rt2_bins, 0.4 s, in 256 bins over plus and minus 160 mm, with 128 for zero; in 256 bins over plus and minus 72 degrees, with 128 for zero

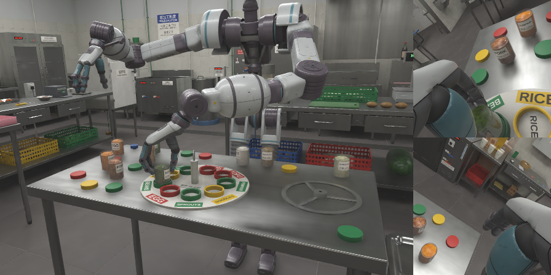R 618 -520 329, 0 0 -100, 100 0 0, 119, tips 21 -14 152, 30 130 154, 6 130 155. L 776 -123 72, 1 0 -100, -48 88 -1, 45, tips 21 -24 153, 29 -89 154, 6 -89 154. Base. Camera 1666 423 445, -89 -37 -25, -38 92 -3

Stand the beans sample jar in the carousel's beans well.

0 128 128 128 128 128 128 0 128 128 128 128 128 128 128 128 128 128 128 127 128 128 128 190 126 141 133 128 119 131 128 123 130 128 128 128
